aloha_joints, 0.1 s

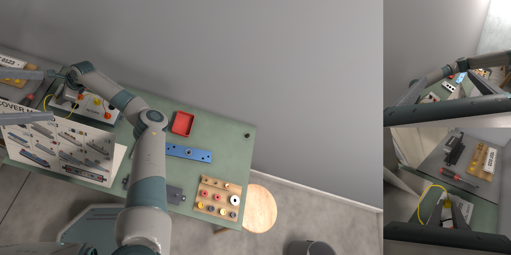R joints 63 6 -76 62 85 -59 -45, 677 154 67, -1 58 -82, 100 2 0, 26. L joints 47 23 -16 142 -105 90 22, 479 24 451, 33 -85 -42, -90 -41 13, 128. Torso joints 794. Base. Camera 183 -261 983, 38 -17 -91, -2 -98 18
[0.826, 0.395, -0.286, 2.474, -1.825, 1.576, 0.382, 1.00, 1.091, 0.099, -1.325, 1.083, 1.480, -1.030, -0.782, 0.20, 0.794, 0.000, 0.000, 0.000]

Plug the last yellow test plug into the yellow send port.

[0.825, 0.395, -0.286, 2.474, -1.825, 1.576, 0.381, 1.00, 1.099, 0.106, -1.321, 1.093, 1.487, -1.043, -0.786, 0.20, 0.794, 0.000, 0.000, 0.000]
